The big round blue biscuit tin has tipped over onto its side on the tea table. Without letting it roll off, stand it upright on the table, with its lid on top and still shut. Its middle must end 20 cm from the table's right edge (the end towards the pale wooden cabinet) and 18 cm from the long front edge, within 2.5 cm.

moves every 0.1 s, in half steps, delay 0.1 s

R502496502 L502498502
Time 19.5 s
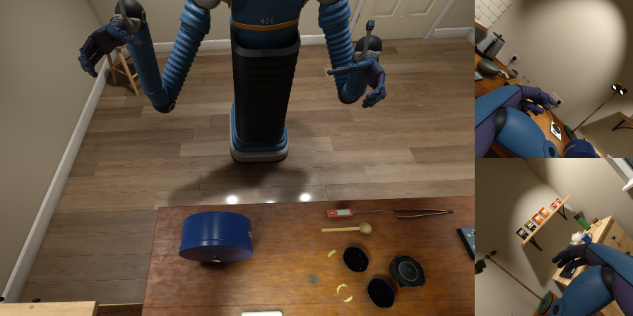C558 R418587382553497415415502447116t515473639i523611642m506611642r489611637e397708465 L573617382416496445445503583116t515527639i523389642m506389642r489389637e640724486

R503504493504498499500 L497502492504502501500
R503514477510494497500 L488508477510504502500
R504524461515490494500 L480514461517506504500
R504534447521486491500 L474518447523508503500
R507542438525484490500 L470524436527508504500
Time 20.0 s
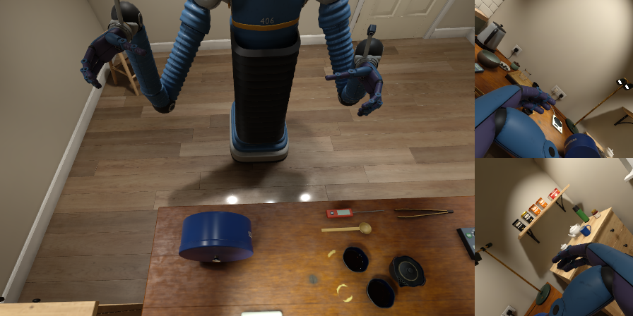C558 R419593374559503419419512442116t515473639i523611642m506611642r489612637e397707463 L569621374414500449449492586116t515527639i523389642m506389642r489389637e638722478

R508546432527482490500 L467526430529508506500
R508548430529482490500 L463530431531510505500
R509548428529482490500 L463528431531510503500e484472436
R512548429529482490500 L465528428531510503500e482470438
R512550429529482490500 L465528428531510505500e477472439
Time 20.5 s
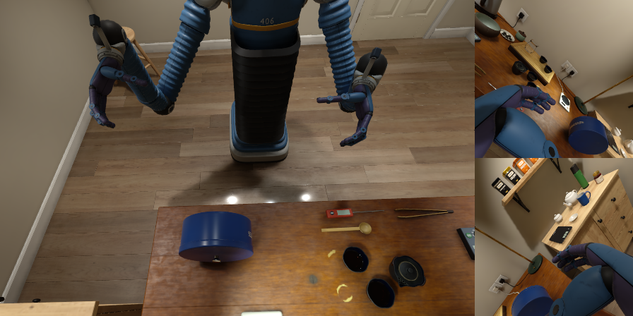C558 R422608355573516433433536436116t515473639i523611642m506611642r489612637e398703457 L559630354410509458458465584116t515527639i523389642m506389642r489388637e632715461

R512550429529482490500 L463530431531510505500
R511552427531482489500 L461530431531510505500
R513550427528484488500 L461528429531510503500
R513550429529484490500 L459530429531510503500
R515552429529482490500 L459530431531510505500
